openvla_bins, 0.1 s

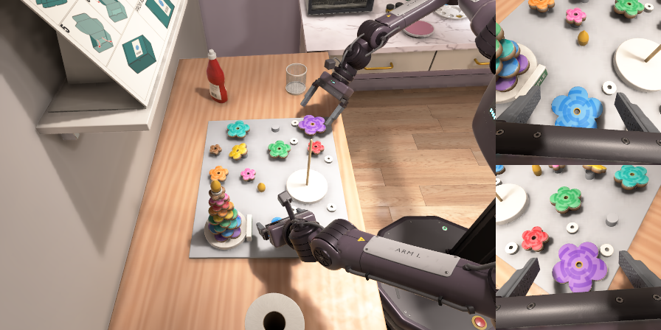R 224 -173 1127, -54 78 32, -56 -61 55, 110. L 84 144 901, -20 -5 98, 93 -31 17, 103. Camera 856, -7 -63 -77

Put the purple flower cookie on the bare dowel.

128 132 132 128 128 128 255 128 128 128 128 128 128 239
